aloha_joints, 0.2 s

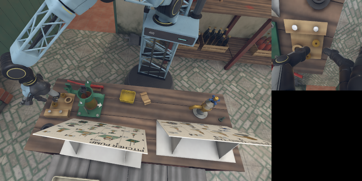R joints 28 59 -14 66 14 54 29, 757 -505 84, 2 -3 -100, 29 -96 3, 35, tips 0 -31 175, 30 123 158, 0 27 178, -30 124 157. Torso joints 531. Base. Camera 964 27 780, -50 -10 -86, -27 96 5
[0.496, 1.031, -0.243, 1.157, 0.244, 0.948, 0.513, 0.23, 0.000, -0.031, 0.175, 0.030, 0.123, 0.158, 0.000, 0.027, 0.178, -0.030, 0.124, 0.157, 0.531, 0.000, 0.000, 0.000]

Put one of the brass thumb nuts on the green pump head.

[0.493, 1.047, -0.240, 1.159, 0.232, 0.927, 0.488, 0.25, 0.000, -0.031, 0.176, 0.030, 0.125, 0.157, 0.000, 0.029, 0.178, -0.030, 0.125, 0.157, 0.531, 0.000, 0.000, 0.000]
